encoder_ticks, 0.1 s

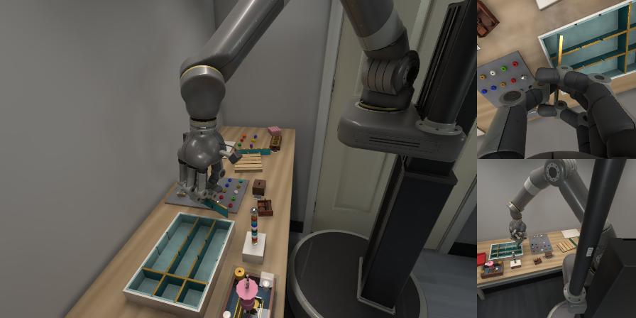R joints -54 38 -2 96 -12 47 -40, 431 476 125, 7 6 -100, 17 98 7, 0, tips 0 -10 175, 30 -18 148, 0 12 176, -30 -18 147. Torso joints 798. Camera 121 849 485, 42 -77 -48, -89 -46 -5
1430,2478,2023,3145,1910,2585,1597,0,0,-10,175,30,-18,148,0,12,176,-30,-18,147,798

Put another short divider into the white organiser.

1433,2537,2076,3041,1863,2638,1471,0,0,1,169,30,-18,148,0,-1,171,-30,-19,147,798
